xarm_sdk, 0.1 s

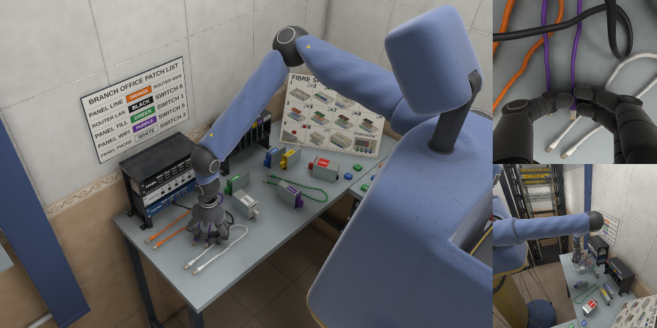R 639 87 6, 3 4 -100, -78 -62 -4, 1, tips 0 -13 159, 15 7 160, -15 13 159. Base. Camera -125 637 1205, 54 -51 -67, -69 -73 1
arm.set_servo_cartesian([639.1, 86.6, 5.5, -177.5, 0.8, -51.7])
arm.set_gripper_position(4)
arm.move_thumb(0.0, -13.2, 158.7)
arm.move_index(15.2, 7.1, 160.1)
arm.move_middle(-15.2, 13.0, 159.4)
base.move(0.0, 0.0, 0.0)

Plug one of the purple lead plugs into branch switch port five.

arm.set_servo_cartesian([639.1, 86.9, 4.6, -177.4, 0.7, -51.7])
arm.set_gripper_position(0)
arm.move_thumb(0.0, -5.2, 153.7)
arm.move_index(15.2, 1.0, 156.1)
arm.move_middle(-15.2, 7.0, 157.4)
base.move(0.2, 0.1, 0.0)
